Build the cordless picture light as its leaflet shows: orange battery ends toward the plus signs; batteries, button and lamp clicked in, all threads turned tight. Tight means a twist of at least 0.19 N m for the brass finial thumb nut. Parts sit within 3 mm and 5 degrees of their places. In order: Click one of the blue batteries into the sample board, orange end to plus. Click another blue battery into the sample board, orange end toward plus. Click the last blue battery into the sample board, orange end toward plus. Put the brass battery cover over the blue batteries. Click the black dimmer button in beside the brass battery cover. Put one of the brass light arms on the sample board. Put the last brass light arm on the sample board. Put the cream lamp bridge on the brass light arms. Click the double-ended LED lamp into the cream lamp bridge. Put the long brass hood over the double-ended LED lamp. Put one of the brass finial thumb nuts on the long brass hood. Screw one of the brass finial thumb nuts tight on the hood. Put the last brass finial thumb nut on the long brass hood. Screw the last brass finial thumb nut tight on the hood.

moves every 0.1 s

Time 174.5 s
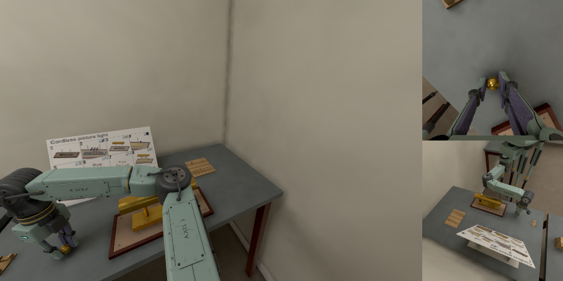C523 R387619316500600500510500600022e475570331

R509474527500477500500
R513469541500467500500e515485501
R516465548500460500500e514478499
R518464549500457500500e513482499
R520466546501455500500
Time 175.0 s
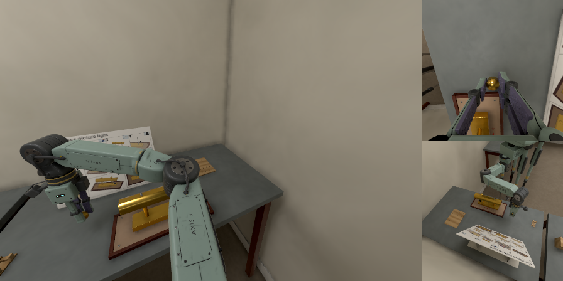C523 R393603336500600499454501589022e481562331

R525469540501454500500e515483499
R530472531501455500500e521482499
R536475522501455500500e529485500
R540479513500456500500e530494503
R544482505500455499500e537495502
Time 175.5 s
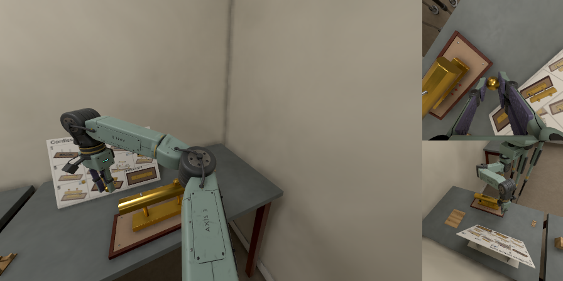C523 R410589351499600500404499529022e494555331

R547485500500455499500e543489498
R547488494500459499500e544491497
R545490491499463499500e542498497
R539493490499468499500e538494494
R530496491499476499500e530492492
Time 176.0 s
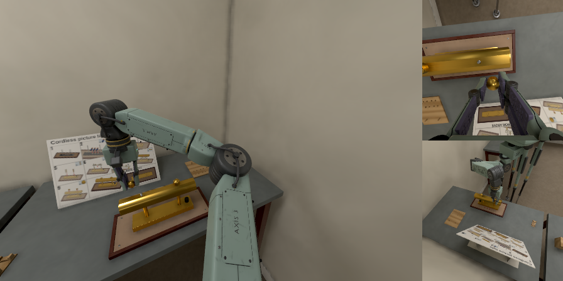C523 R432583349499600500408500460022e516552330

R521497493500483499500
R513498495500490500500
R506500498499495500500
hold
hold
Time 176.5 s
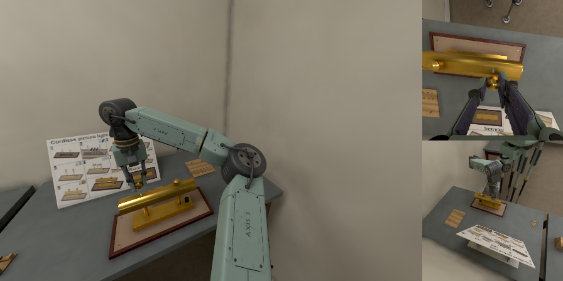C523 R439582347500600499417499445022e522552328

hold
hold
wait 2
R503500495
R505501491501500500500
R506501491
